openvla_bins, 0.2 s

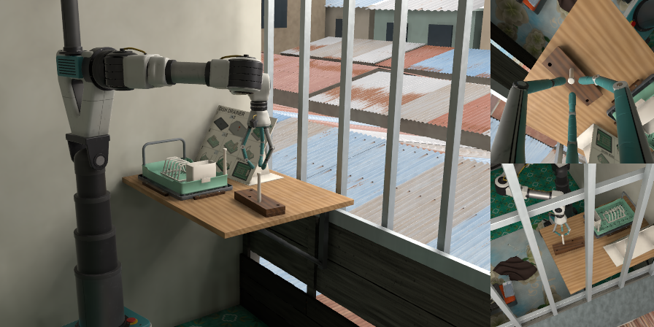R 48 7 2209, 0 97 26, -71 -18 68, 29, tips 0 -21 199, 18 11 199, -18 11 199. Base. Camera 751, 0 -97 -26

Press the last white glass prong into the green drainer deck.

128 128 128 128 128 128 42 128 128 128 128 128 128 128 128 128 128 128 128
